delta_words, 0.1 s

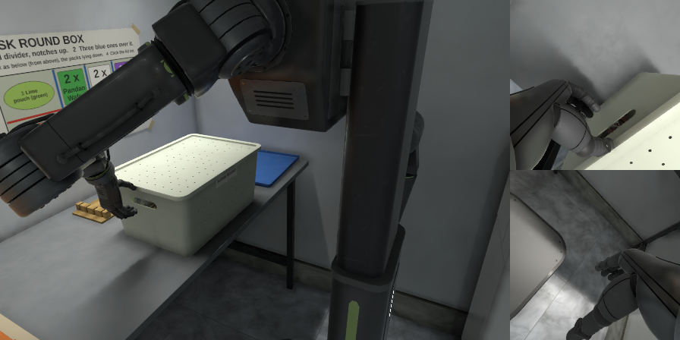R 291 745 851, 18 98 -10, -85 21 48, 81, tips 13 -10 103, 18 89 104, 3 90 105, -11 90 102, -24 88 86. L -333 415 777, 42 50 76, 24 -87 44, 40, tips 13 -13 105, 18 -65 105, 3 -66 105, -11 -66 102, -23 -67 92. Base. Camera 1317, -1 41 91, 100 3 0

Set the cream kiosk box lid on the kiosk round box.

R right 0t500500500i500500500m500500500r500500500l500500500 L left 6 up 6 near 10 open 1t500500500i500500500r500500500l500500500 B500500500
